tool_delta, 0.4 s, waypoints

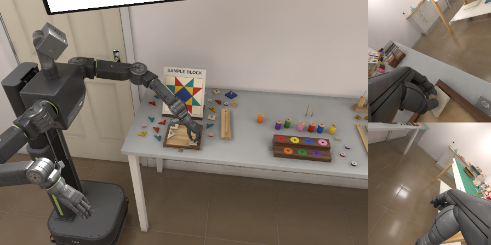R -389 980 678, 0 100 0, 93 0 -35, 81, tips 13 -10 103, 18 89 104, 3 90 105, -11 90 102, -24 88 86. L 39 1156 1217, 0 100 1, -92 -1 40, 5, tips 13 -30 105, 20 -48 105, 5 -48 106, -8 -35 50, -18 -34 45. Base. Camera 1200, -1 65 76, 100 1 0

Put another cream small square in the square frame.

R500500500500500500500t500500500 L500500513500500500495t499494498i500502500m500504497r500500499l500499500 B500500500
